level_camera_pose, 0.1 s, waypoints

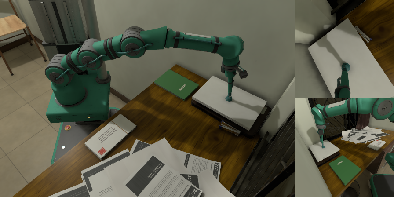R 405 771 703, 25 97 -3, -87 21 -45, 0. Camera 833, 0 74 68, 100 0 0
R601693426525597497413521455000

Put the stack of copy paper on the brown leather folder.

R604694426526597497413522456000
